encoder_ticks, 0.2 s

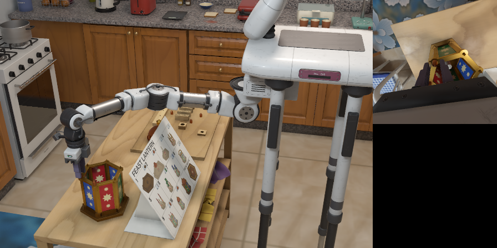R joints -13 101 -95 47 -79 94 59, 788 407 185, 0 0 -100, 2 -100 0, 26. Torso joints 668. Base. Camera 53 1685 1181, 22 -84 -49, -97 -24 -2
1898,3197,971,2579,1149,3120,2718,26,668,0,0,2048

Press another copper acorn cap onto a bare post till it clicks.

1915,3219,981,2597,1159,3138,2725,26,669,0,0,2048
